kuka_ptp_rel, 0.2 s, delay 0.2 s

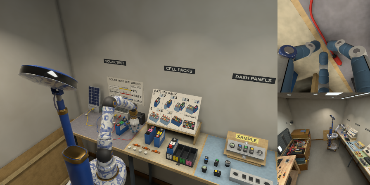R joints -18 26 -17 104 10 51 -37, 507 30 42, 0 0 -100, 84 54 0, 15, tips 0 -16 147, 13 8 147, -13 8 147. Torso joints 503. Base. Camera -686 -726 1114, 78 45 -44, 48 -88 -6

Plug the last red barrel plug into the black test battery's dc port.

PTP_REL {A1 0.86, A2 3.10, A3 0.36, A4 -3.02, A5 0.89, A6 -0.01, A7 -1.09}
GRIP(15.1)
